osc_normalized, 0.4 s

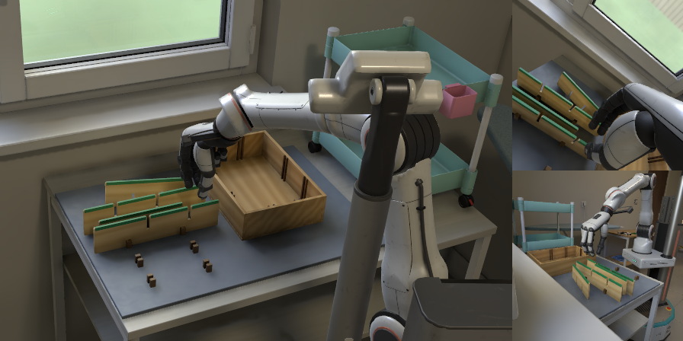R 585 355 872, -1 0 -100, 92 39 -1, 24, tips 21 44 177, 34 89 178, 9 90 178, -14 57 94, -30 56 85. Base. Camera -988 449 1945, 83 -12 -54, -8 -99 9

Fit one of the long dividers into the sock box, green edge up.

[0.007, -0.005, -0.059, 0.000, 0.000, 0.000, 0.65, 0.000, 0.000, 0.000, 0.000, 0.000, 0.000, 0.000, 0.000, 0.000, 0.000, 0.000, 0.000, 0.000, 0.000, 0.000, 0.000, 0.000, 0.000]
